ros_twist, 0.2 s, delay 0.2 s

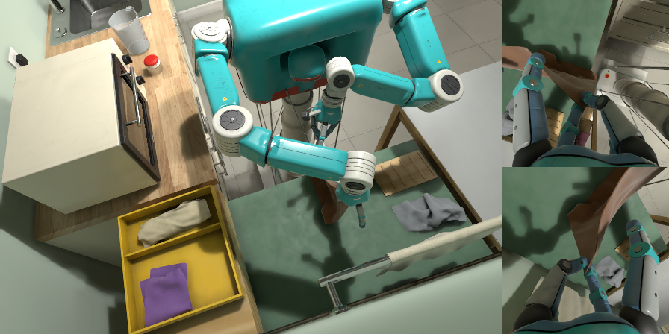R 520 -23 962, -5 11 -99, 0 99 11, 0, tips 0 -4 123, 76 0 122, 0 3 127, -76 0 122. L 299 -28 965, 21 -27 -94, -48 -87 14, 0, tips 0 1 124, 76 0 122, 0 -6 128, -81 0 120. Base. Camera 774 -264 1773, -48 0 -88, 25 96 -14

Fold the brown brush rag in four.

right_twist: {linear: {x: 0.000, y: 0.057, z: -0.036}, angular: {x: 0.15, y: 0.01, z: 0.00}}
right_gripper: {position: 0.000}
right_thumb: {thumb_x: 0.000, thumb_y: 0.000, thumb_z: 0.000}
right_index: {index_x: 0.000, index_y: 0.000, index_z: 0.000}
right_middle: {middle_x: 0.000, middle_y: 0.000, middle_z: 0.000}
right_ring: {ring_x: 0.000, ring_y: 0.000, ring_z: 0.000}
left_twist: {linear: {x: 0.001, y: 0.061, z: -0.037}, angular: {x: 0.00, y: 0.00, z: 0.00}}
left_gripper: {position: 0.000}
left_thumb: {thumb_x: 0.000, thumb_y: 0.000, thumb_z: 0.000}
left_index: {index_x: 0.000, index_y: 0.000, index_z: 0.000}
left_middle: {middle_x: 0.000, middle_y: 0.000, middle_z: 0.000}
left_ring: {ring_x: 0.000, ring_y: 0.000, ring_z: 0.000}
cmd_vel: {linear: {x: 0.000, y: 0.000}, angular: {z: 0.00}}
